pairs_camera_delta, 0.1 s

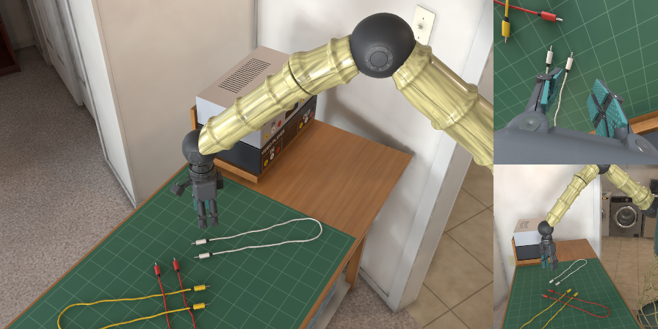R -109 129 1354, 0 73 68, -25 -66 71, 56. Camera 1105, 0 -74 -68

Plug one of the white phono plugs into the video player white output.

position x=+3 y=+14 z=+4 rotation rx=+0.0 ry=+0.0 rz=+0.1 grip=-26
